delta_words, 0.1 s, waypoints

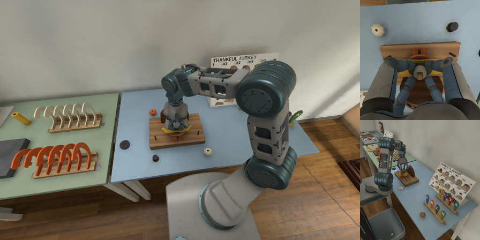R -18 599 410, 0 100 0, -77 0 64, 42, tips 0 -30 158, 30 0 157, 0 31 158, -31 0 158. Base. Head -7 54. Camera 742, 0 81 59, 100 0 0

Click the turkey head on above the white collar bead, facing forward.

R right 0 cw 1 open 4t500496500i503500500m500501500r498500500 B500500500 E501499
